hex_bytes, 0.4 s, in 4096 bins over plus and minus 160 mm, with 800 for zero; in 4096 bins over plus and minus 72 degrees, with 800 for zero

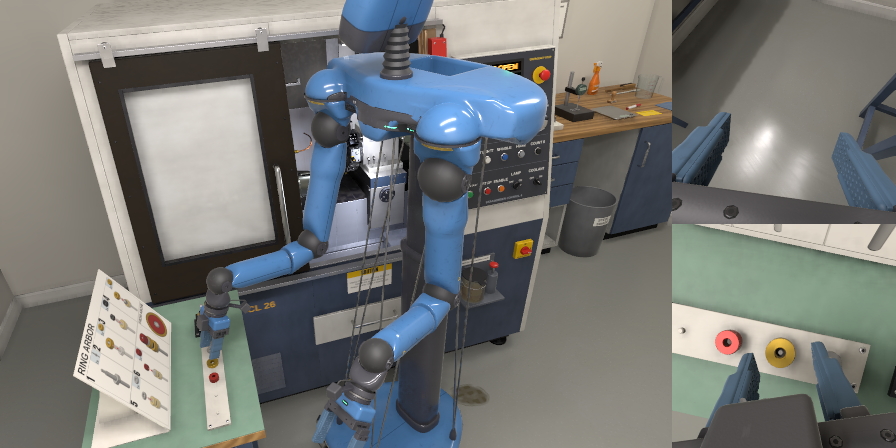R -414 1005 995, -26 94 -20, -63 -1 78, 50. L -51 942 621, -46 72 -52, -57 21 80, 94. Base. Camera 1068, -2 52 86, 100 5 0

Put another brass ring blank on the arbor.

8077C58338037FB7EF76C800800800800800800000800800800
